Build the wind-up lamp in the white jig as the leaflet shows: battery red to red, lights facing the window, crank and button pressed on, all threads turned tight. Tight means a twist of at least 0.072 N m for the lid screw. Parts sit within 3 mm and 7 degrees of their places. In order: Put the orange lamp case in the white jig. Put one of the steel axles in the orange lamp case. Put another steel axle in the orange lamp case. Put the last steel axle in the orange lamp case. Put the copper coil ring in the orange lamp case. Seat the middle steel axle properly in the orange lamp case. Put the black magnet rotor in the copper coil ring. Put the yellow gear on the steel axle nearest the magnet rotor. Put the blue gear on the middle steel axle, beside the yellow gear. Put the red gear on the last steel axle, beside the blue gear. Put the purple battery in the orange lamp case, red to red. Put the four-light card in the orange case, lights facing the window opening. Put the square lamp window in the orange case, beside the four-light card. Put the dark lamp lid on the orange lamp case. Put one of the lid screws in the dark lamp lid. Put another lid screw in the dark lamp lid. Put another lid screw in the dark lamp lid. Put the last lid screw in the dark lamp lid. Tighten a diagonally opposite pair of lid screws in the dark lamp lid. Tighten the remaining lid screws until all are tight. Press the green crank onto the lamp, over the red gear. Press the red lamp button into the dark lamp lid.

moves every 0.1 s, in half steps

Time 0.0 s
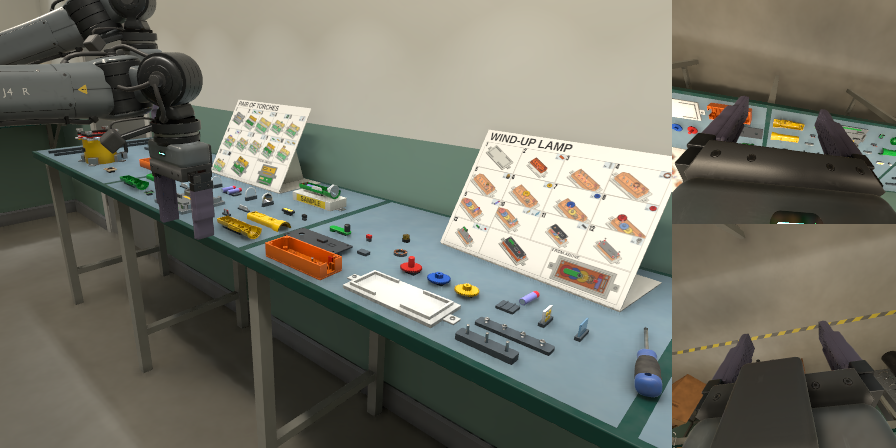C520 R441564427500600500570500428094e370511381 L407533495500600500430500572094e322508494

R500500500500500500460 L500500500500500500484
R494500506500500500460 L493502504
R486498512500500500460 L482506510
R469498526 L461516521
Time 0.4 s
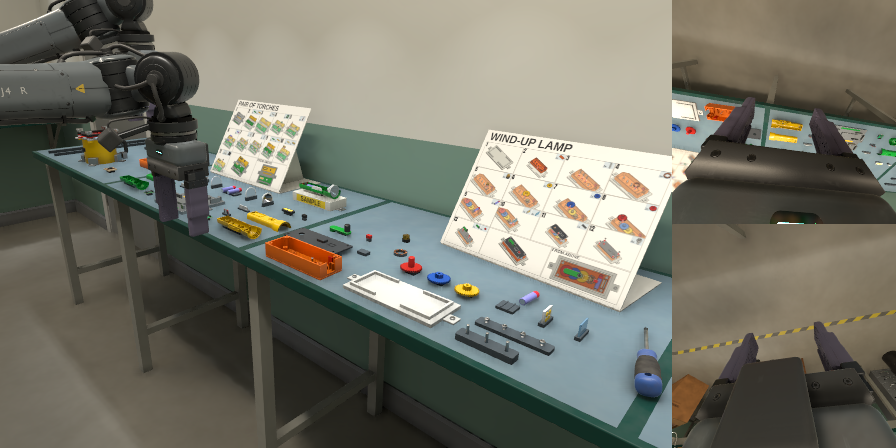C520 R439563429500600500570500428075e370511381 L404534496500600500430500572078e320509494

R450498543500500500460 L442526531
R435498556500500500460 L424532541
R429496561500500500473 L416534546
R426494565 L415534548
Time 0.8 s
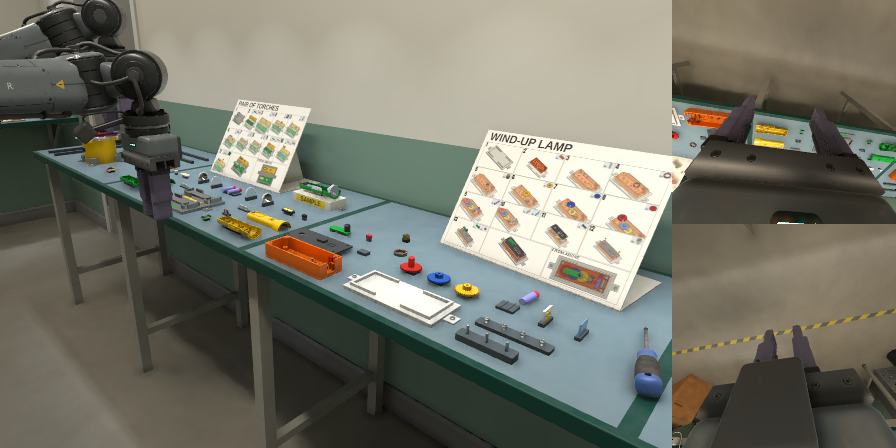C520 R424563441501600499570499428026e373510375 L387541505500600500430500572078e304513495

R427494567 L415536548
R430496563e539500501 L415536548
R434496559e538502511 L414536547
R450496546e528502514 L414534547
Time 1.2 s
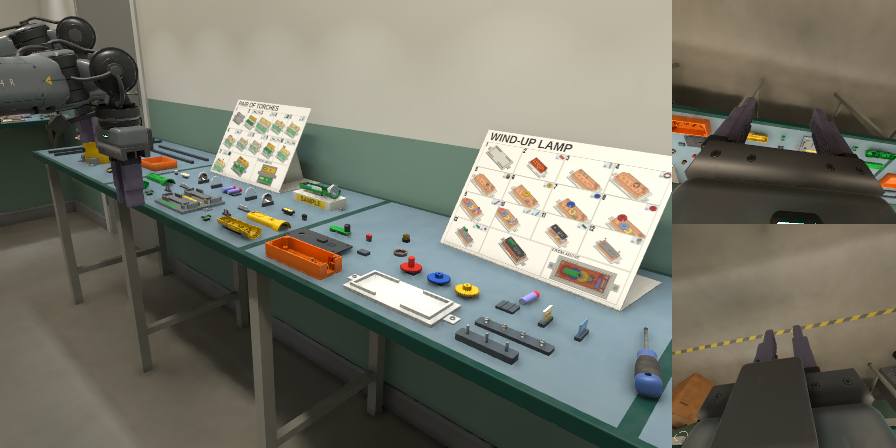C520 R409562455501600499570499428026e382509374 L368549516500600500430500572078e285514491

R466496530e517504514 L413534549
R482498517e507502510 L415536548
Re500502504 L414536547
L417534545
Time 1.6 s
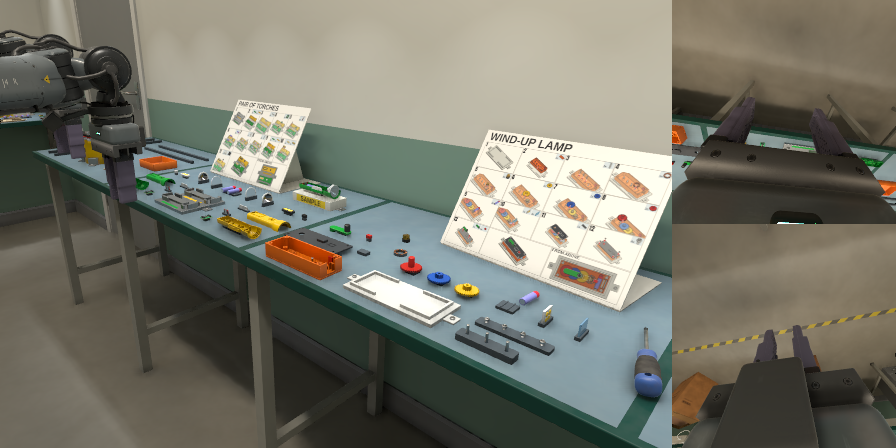C520 R406562458500600500569500428026e385509376 L348557527500600500430500572078e272512483

L424532541
L441524534
L462516523
L482508512
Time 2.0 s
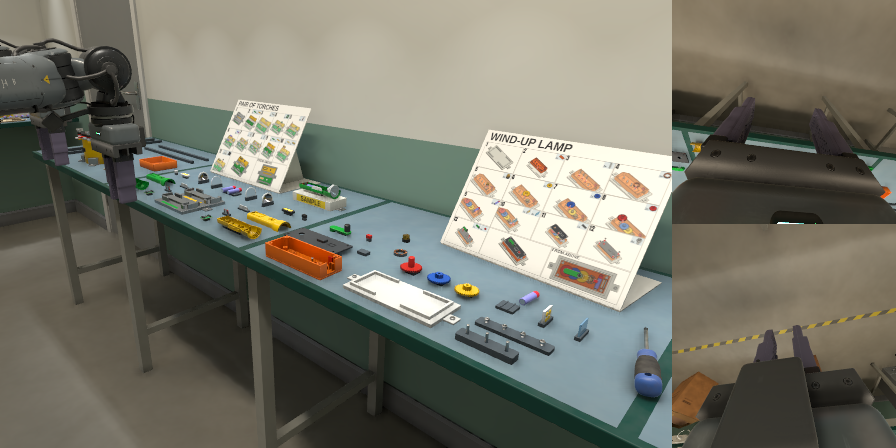C520 R406562458500600500570500428026e385509376 L337562533500600500430500572078e269510474

L494502506
hold
hold
hold
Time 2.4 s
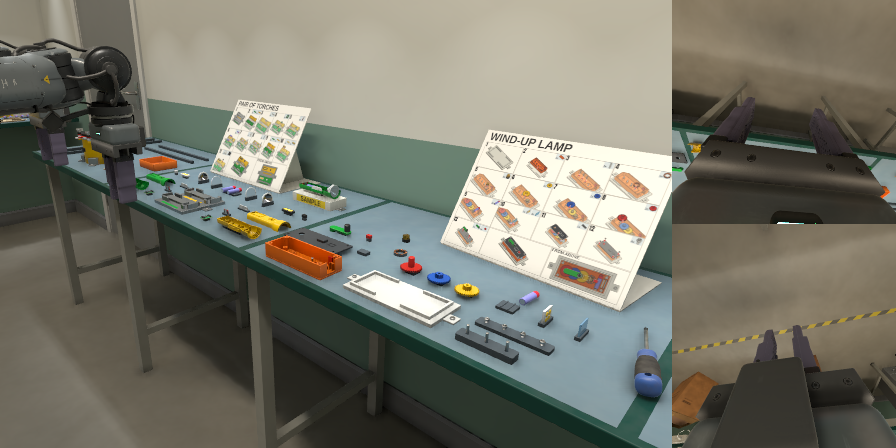C520 R406562458500600500570500428026e385509376 L336562533500600500430500572078e268510474

B502496500
B506491500
B511484500
B514478500
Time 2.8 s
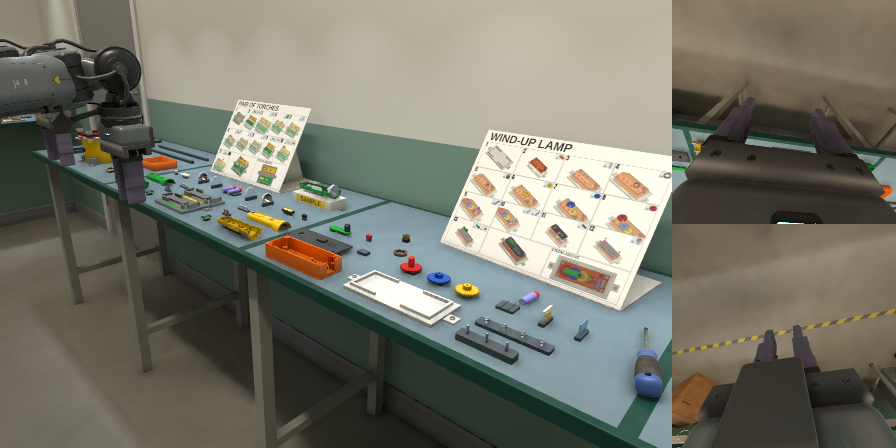C520 R411562456500600500570500428026e389509375 L342561532500600500430500572078e273510473

B518472500
B521467500
B525462500
B528458500
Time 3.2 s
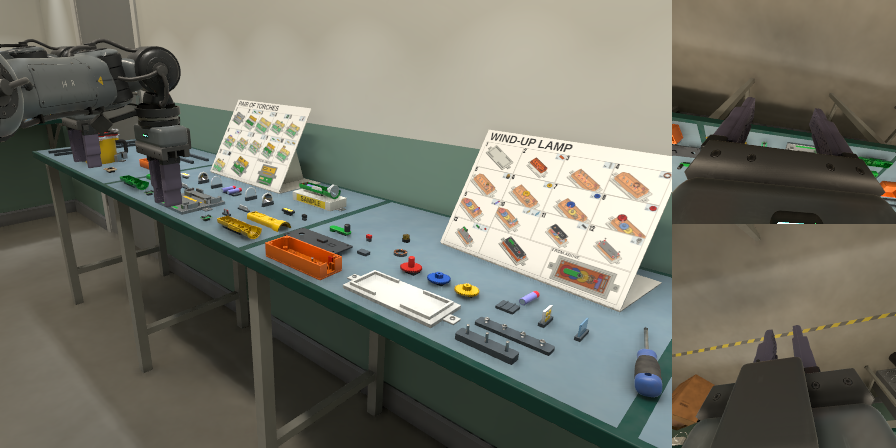C520 R429562452500600500570500428026e406509371 L360562528500600500430500572078e289510469

L502500499 B530454500
B532450500
B534447501
B536445501
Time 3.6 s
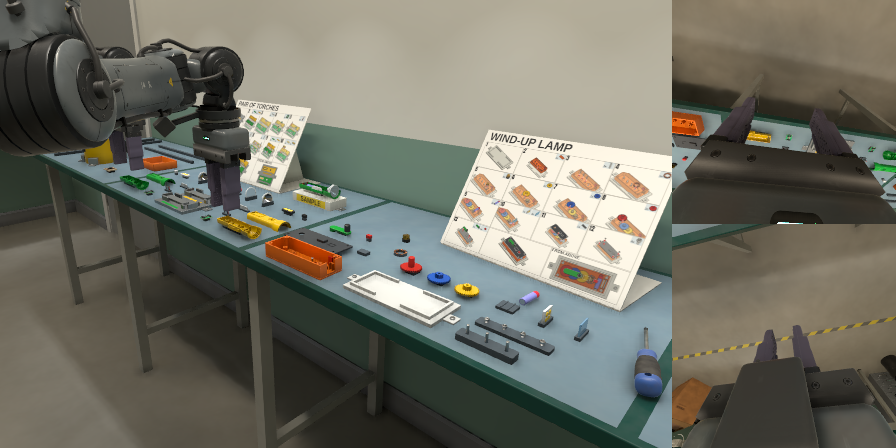C520 R452562447500600500570500428026e432509365 L383562522500600500430500572078e315510463

B537443500
B538442500
B538441500
B538441500
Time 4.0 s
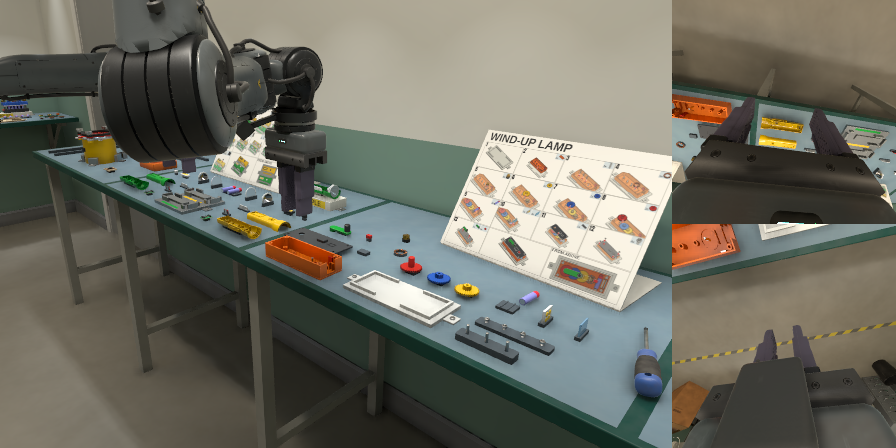C520 R487562439500600500570500428026e462509358 L417562515500600500430500572078e345510456

B537443500
B536445500
B535447500
B533449500
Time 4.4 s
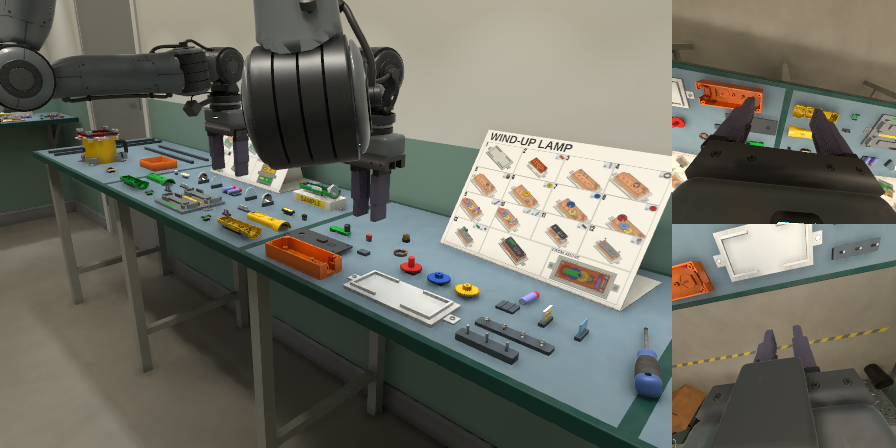C520 R515562433500600500570500428026e491509351 L446562508500600500430500572078e374510449

B531452500
B528456500
B525461500
B522466501
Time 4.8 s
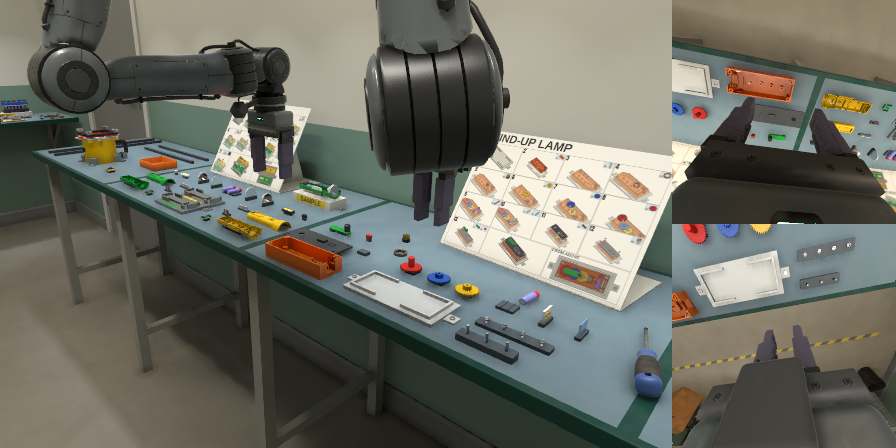C520 R535561428500600500570500428026e514509346 L466562503500600500430500572078e398510444

B519471501
B515477500
B511483500
B507489500
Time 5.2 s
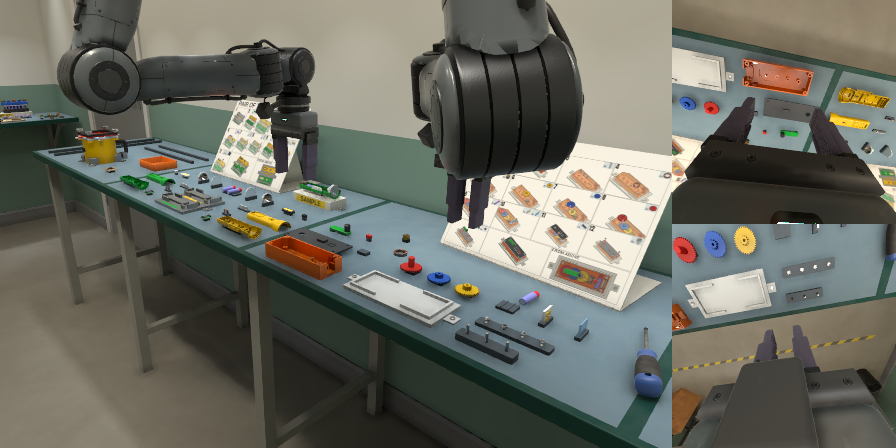C520 R549562425500600500570500428026e527509343 L479562501500600500430500571078e410510441

B504494500
hold
hold
hold
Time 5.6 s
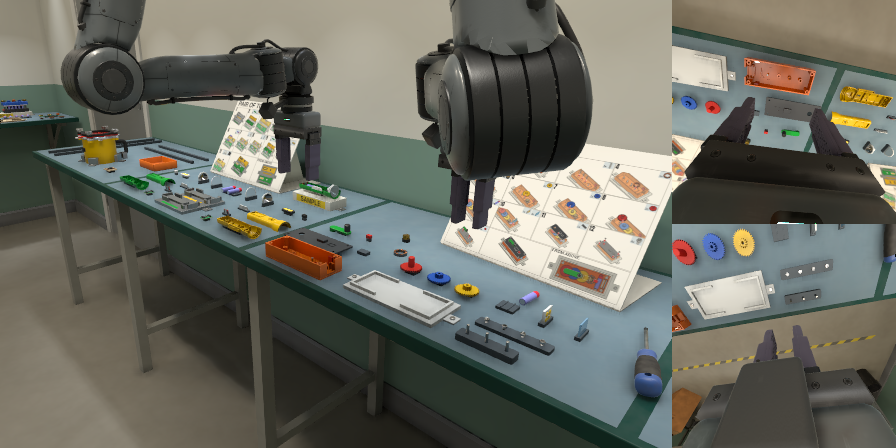C520 R549562425500600500570500428026e529509343 L480562500500600500430500572078e412510441

hold
hold
R500502500 L500502500
R500512500e500512500 L500512500e500512500
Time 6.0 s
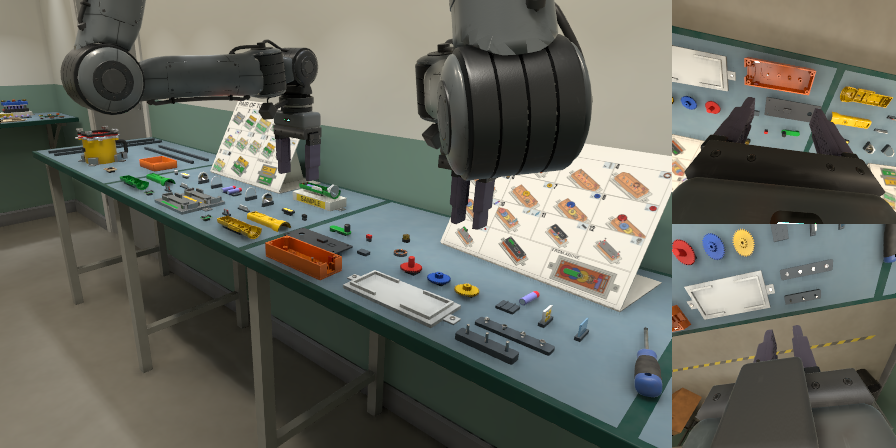C520 R549562425500600500570500428026e529509343 L480562500500600500430500572078e412510441

R500528500e500530500 L500528500e500530500
R500542500e498542501 L500542500e500540500
R500550500e492544502 L500550500e500542500
R500550500e492542502 L500550500e500540500
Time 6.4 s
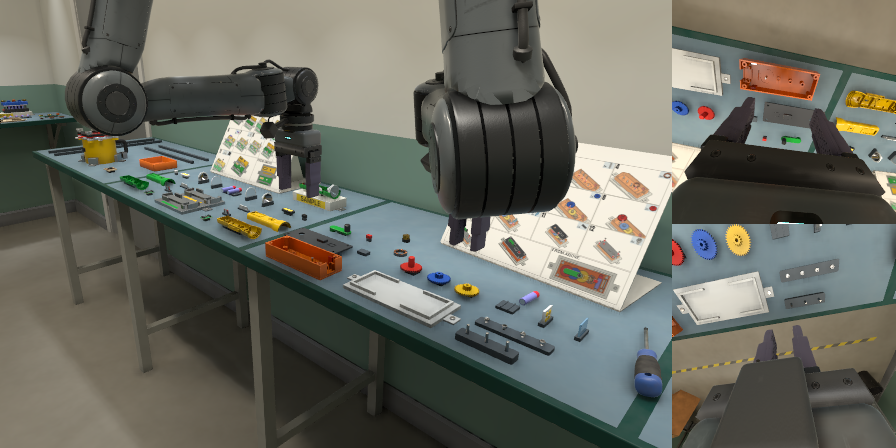C520 R549572425500600500570500428026e527517343 L480572500500600500430500572078e412517440

R500542500e498540501 L500542500e500540500
R500538500e500540500 L500538500e500540500
R500536500e505540497 L500534500e500540500
R500524500e514536497 L500524500e500538500
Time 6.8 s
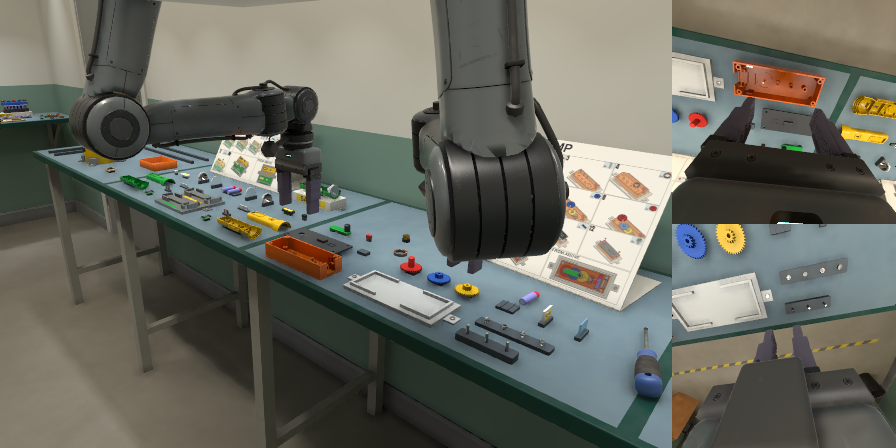C520 R549580425500600500570500428026e527527343 L480580500500600500430500572078e412526440

R500508500 L500510500
hold
hold
hold
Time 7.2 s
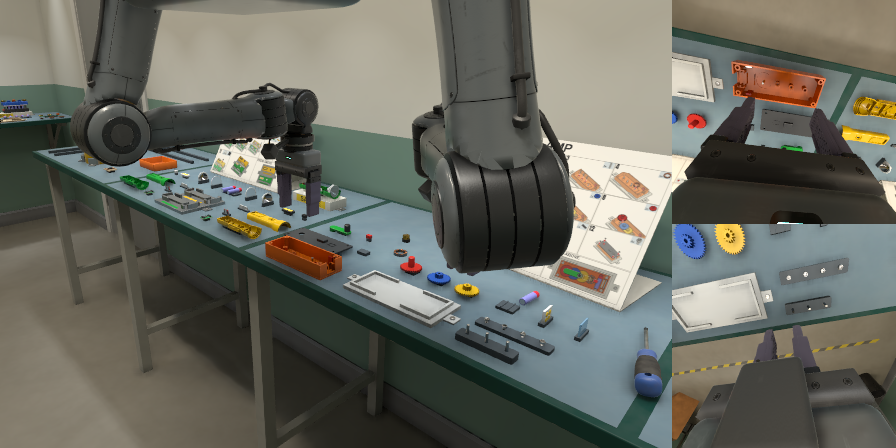C520 R549581425500600500570500428026e529529343 L480581500500600500430500572078e412529440

hold
R503514496 L502510499500524500500
R505530493 L501520497500550500500
R509548486 L500532496500572500500
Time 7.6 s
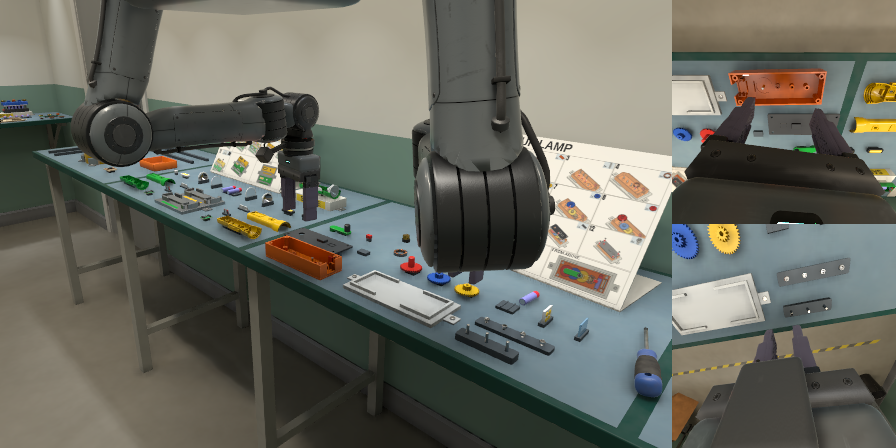C520 R550585424500600500570500428026e525529343 L480584500500600500451500587078e413529439

R513564482 L502542495500588500500
R509570484 L502546492500596500500
R504566491 L504546491500598500500
R503542496 L505542493500598500500
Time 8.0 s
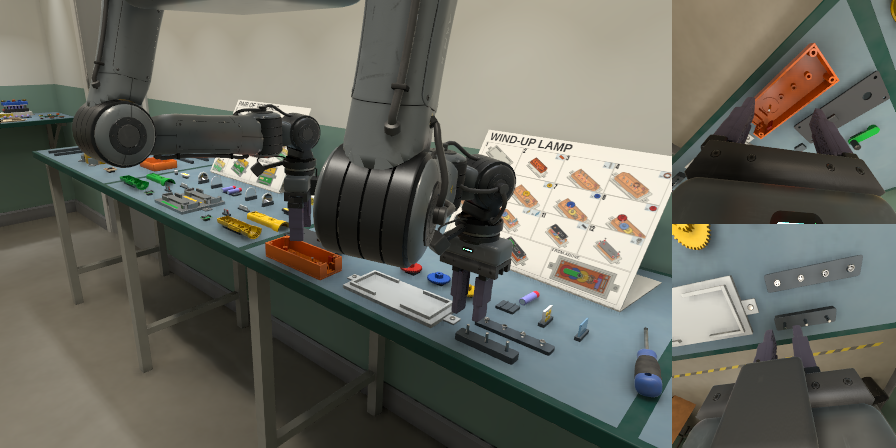C520 R552600421500600500570500428026e506530351 L481594498500600500523500597078e414529438

L504536495500594500500
L504524495500578500500
L501514497500558500500
L499506498499532498500
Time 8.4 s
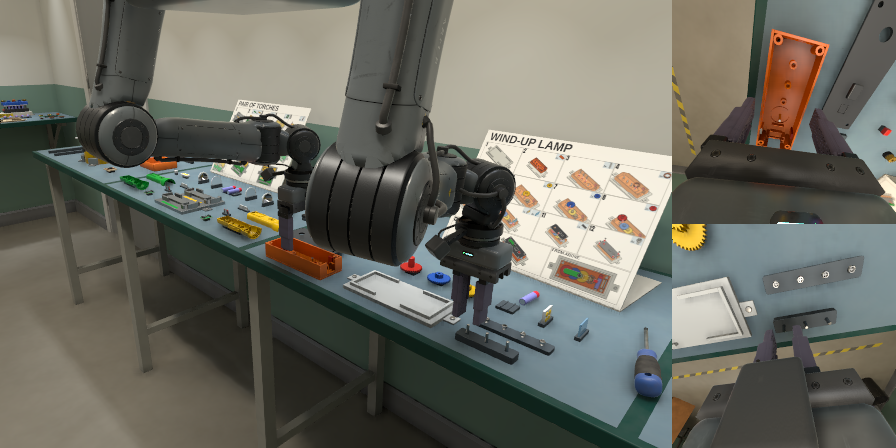C520 R552600421500600500570500428026e504530352 L482599497499600500568500573078e414530442

hold
hold
L498500501
hold
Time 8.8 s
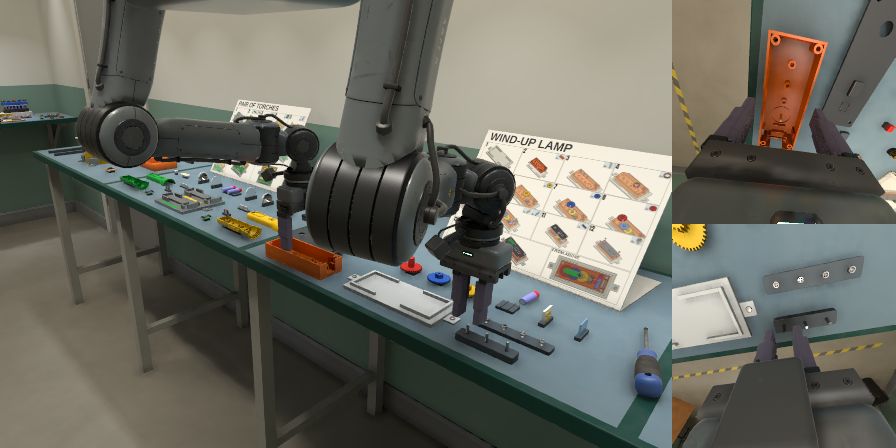C520 R552600421500600500570500428026e504530352 L481599497500600500571500571078e414530441

hold
R499500498
hold
hold
hold
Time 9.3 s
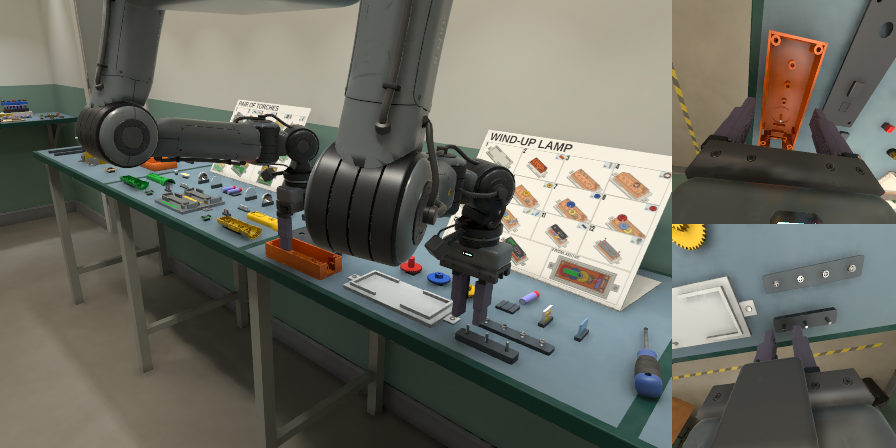C520 R552600421500600500570500428026e504530351 L481599497500600500571500571078e414530441

L500508500
L500516500
L502528499
L502536499
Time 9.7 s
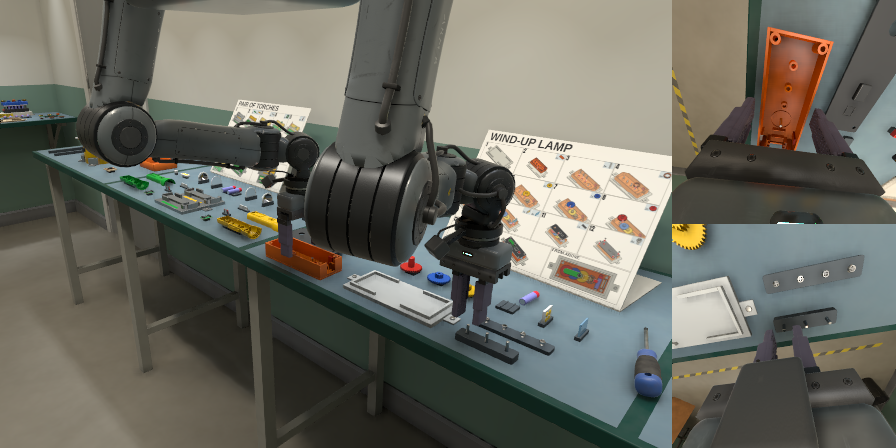C520 R552600421500600500570500428026e504530351 L481604497500600500571500571078e413530444

L501528502
L500516500
hold
hold
L500500500500500500476
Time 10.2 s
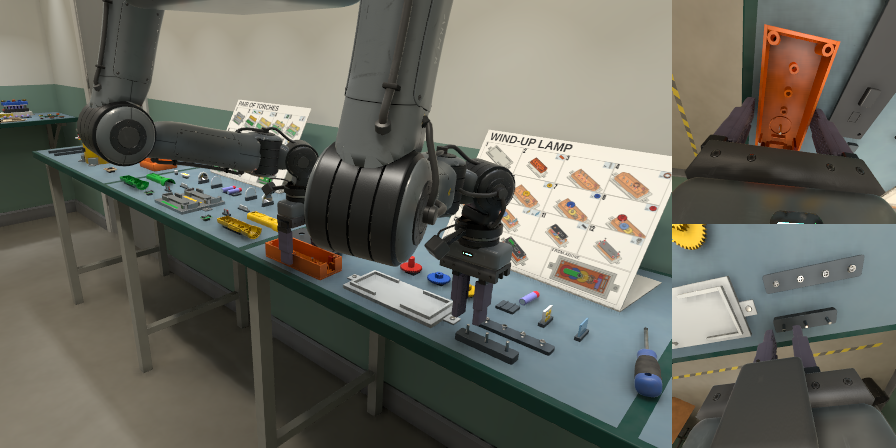C520 R552600421500600500570500428026e504530351 L481607497500600500571500571078e412530447

hold
hold
hold
hold
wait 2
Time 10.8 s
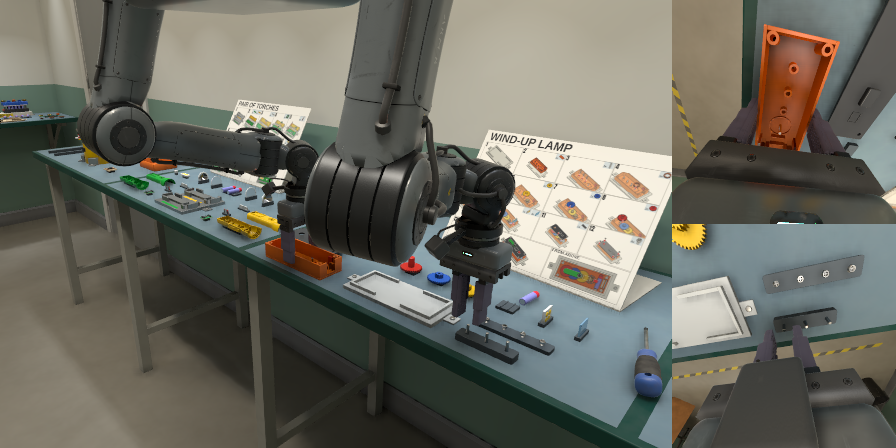C520 R552600421500600500570500428026e504530351 L481607497500600500571500571065e412530447

hold
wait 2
L500490500
L502480499
L514472488
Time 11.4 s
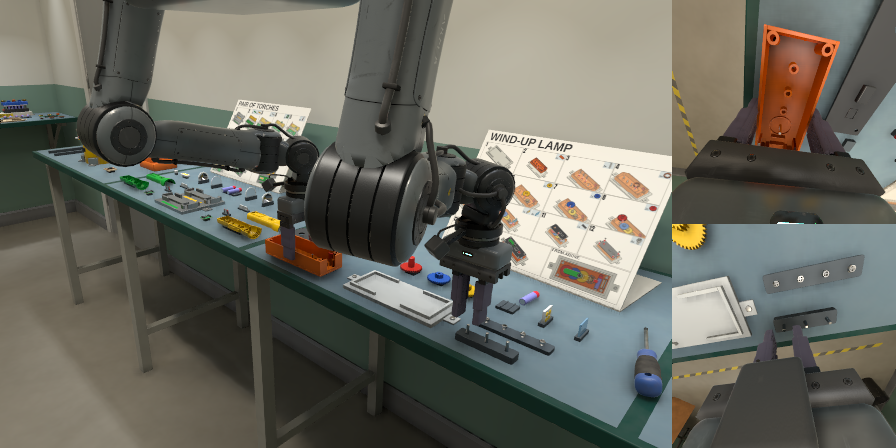C520 R552600421500600500570500428026e504530351 L482604497500600500571500571065e412530445

L528468476
L545458462
L560452451
L568468445
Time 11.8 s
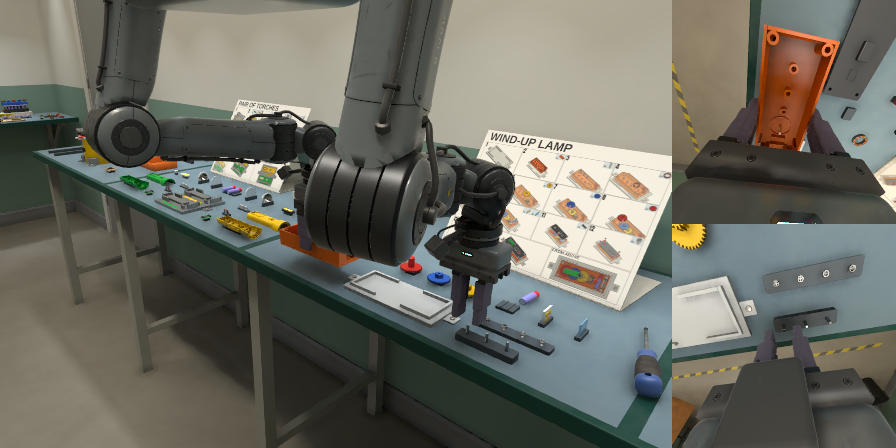C520 R552600421500600500570500428026e504530351 L493595488500600500571500571065e414530445

L567488443
L565496444500502500500
L567498443
L567500443
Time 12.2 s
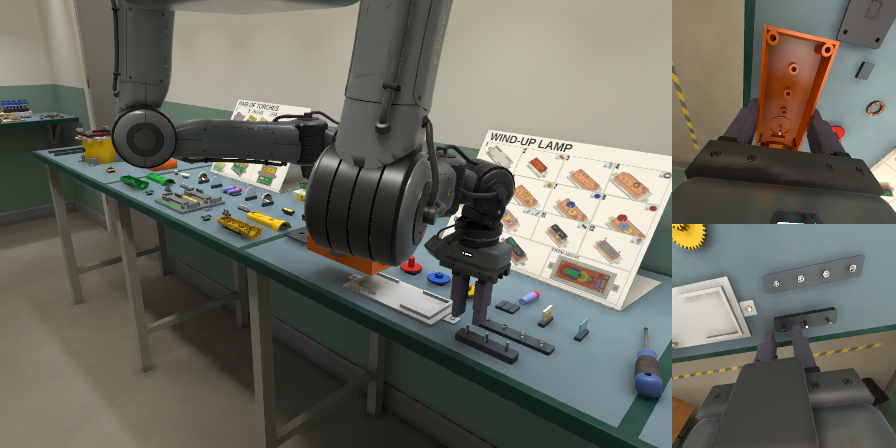C520 R552600421500600500570500428026e504530351 L506594477500600500571500570065e420532452

L567502443
L567502443
L565506444
L560522447500502500500
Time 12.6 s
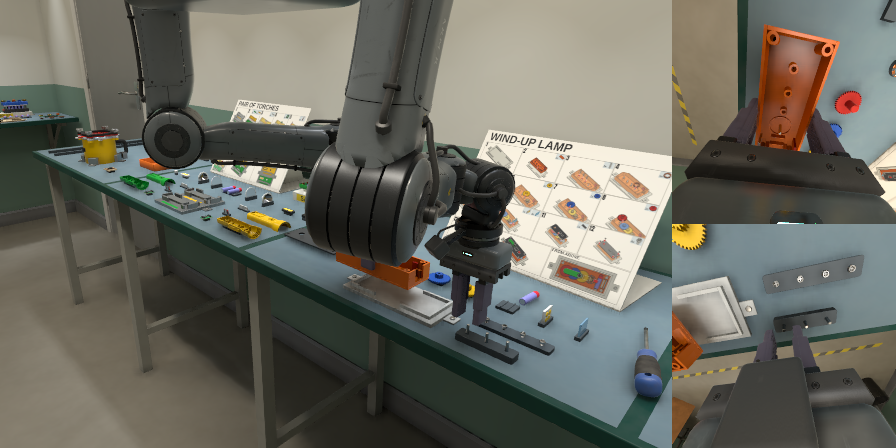C520 R552600421500600500570500428026e504530351 L523596463500600500571500570065e432533457

L551538456
L535534472
L518522483
L507510492
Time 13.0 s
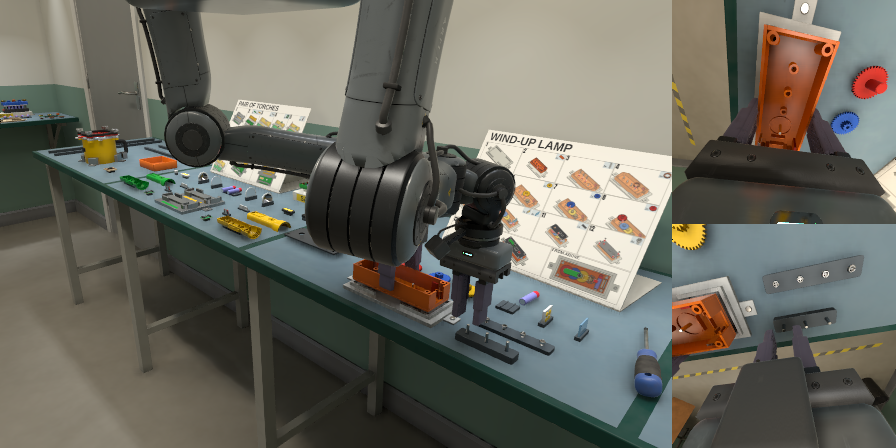C520 R552600421500600500570500428026e504530351 L529602457500600501572500570065e440533460

hold
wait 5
L501500502
L501502502
L503502501
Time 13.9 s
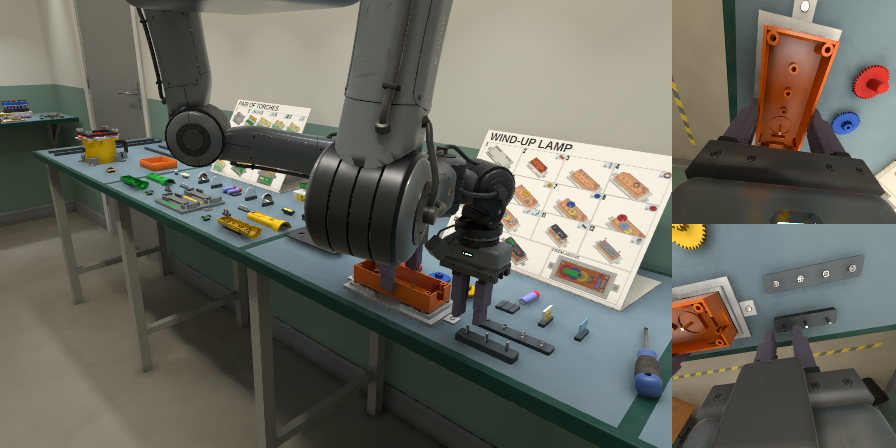C520 R552600421500600500570500428026e504530351 L530602457500600500572500570065e441533460

L501504502500502500500
L500504500
L500504500
L500504500
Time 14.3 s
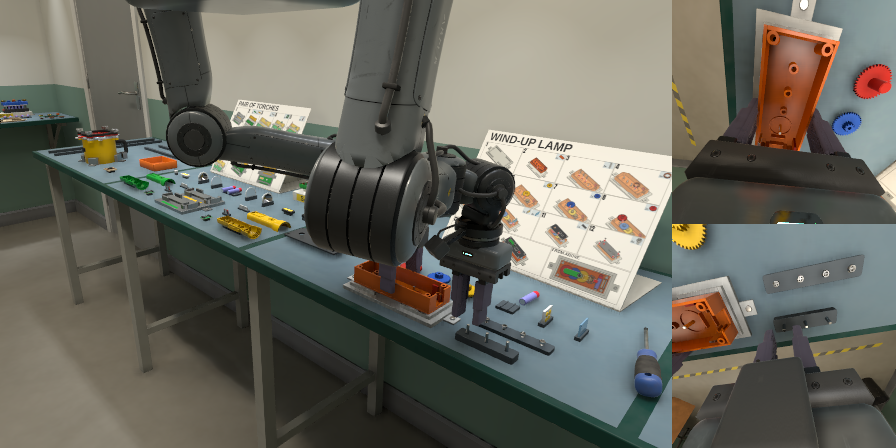C520 R552600421500600500570500428026e504530351 L530603457500600500572500569065e441533460

L500504500
L500504500
L500506500
L500506500
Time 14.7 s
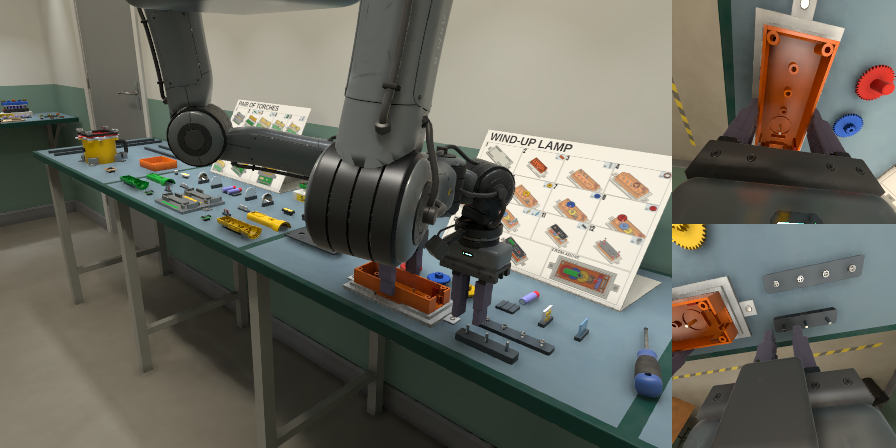C520 R552600421500600500570500428026e504530351 L530605457500600500572500569065e441533460

hold
L500502500500500500500
hold
hold
L500504500500500500510
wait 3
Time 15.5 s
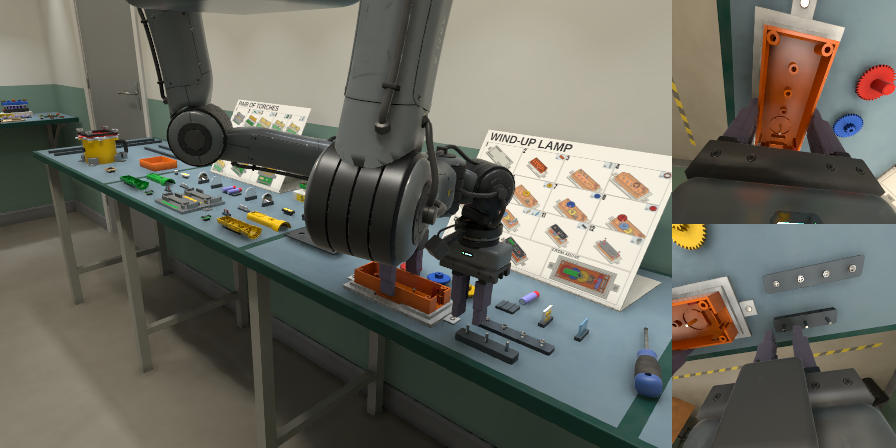C520 R552600421500600500570500428026e504530351 L530605457500600500572500569067e441533460

hold
hold
hold
hold
R500506500
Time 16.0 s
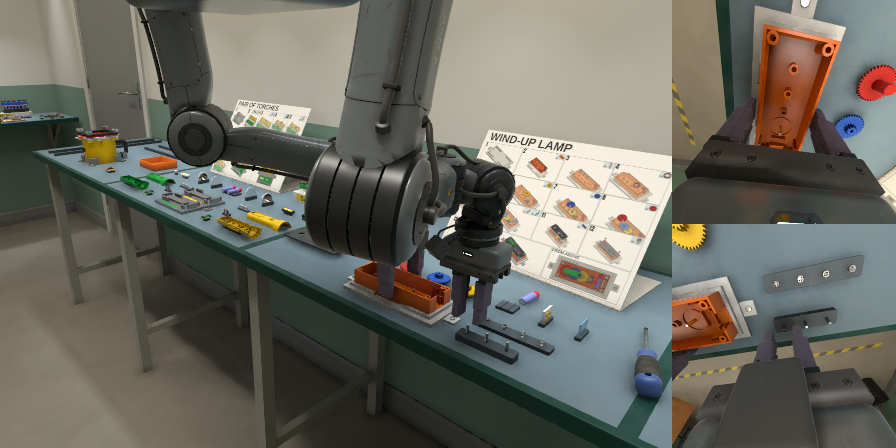C520 R552600421500600500570500428026e504530351 L530605457500600500572500569075e441533460

R501512502501502502500
R501520502
R502526499
R502520499
